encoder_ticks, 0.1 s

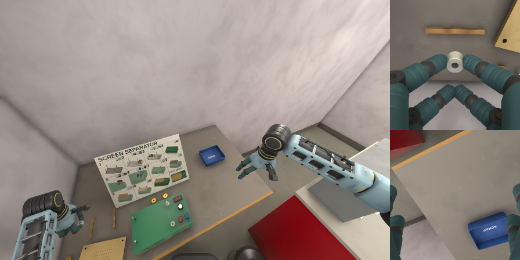R joints 47 61 -56 116 71 -94 -42, 418 -257 267, 0 0 -100, 0 100 0, 112, tips 19 -66 131, 19 66 131, -19 66 131, -19 -66 131. L joints -19 18 34 103 17 -95 -3, 266 516 106, -5 14 -99, -91 -41 -1, 12, tips 19 14 131, 19 -14 131, -19 -6 130, -19 6 130. Torso joints 929. Base. Head 0 43. Camera 135 0 785, 73 0 -68, 0 -100 0
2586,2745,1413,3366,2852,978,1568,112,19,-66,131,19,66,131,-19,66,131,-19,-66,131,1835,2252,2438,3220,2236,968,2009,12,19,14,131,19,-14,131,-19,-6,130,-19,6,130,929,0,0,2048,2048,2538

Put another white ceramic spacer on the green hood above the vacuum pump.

2586,2744,1413,3366,2852,977,1568,112,19,-66,131,19,66,131,-19,66,131,-19,-66,131,1812,2241,2448,3299,2243,909,2023,0,19,7,128,19,-2,126,-19,4,125,-19,-4,125,929,0,0,2048,2048,2538
